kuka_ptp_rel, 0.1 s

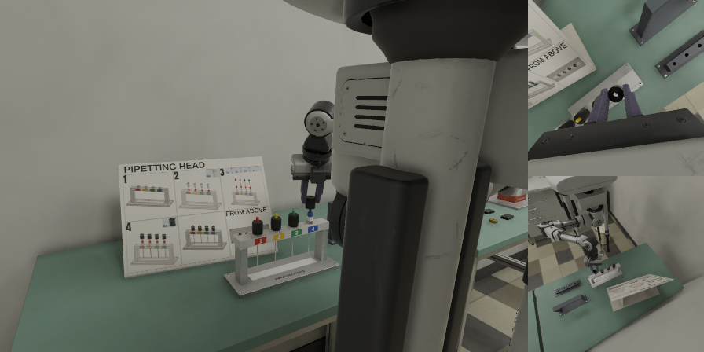R joints 95 96 -75 131 85 -89 -115, 616 -208 196, 32 -18 -93, -48 -88 0, 25. Torso joints 642. Base. Camera 11 322 449, 82 -52 -24, -54 -84 1

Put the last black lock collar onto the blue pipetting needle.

PTP_REL {A1 0.03, A2 -0.19, A3 -0.33, A4 0.12, A5 -0.35, A6 0.13, A7 0.05}
GRIP(17.0)
